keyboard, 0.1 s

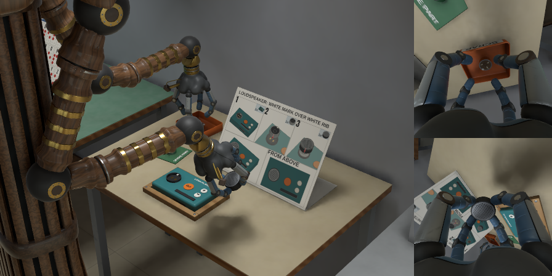R 53 1124 1631, 43 83 34, -80 18 57, 54, tips 0 -36 178, 37 0 178, 0 37 178, -36 -1 178. L -72 1195 2203, 5 100 5, -96 3 29, 72, tips 0 46 179, 45 0 178, 0 -45 179, -45 0 179. Base. Camera 1286, -1 51 86, 100 2 0

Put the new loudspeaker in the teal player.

R> x15 L> a8 r4 s15 i2 e9 l1
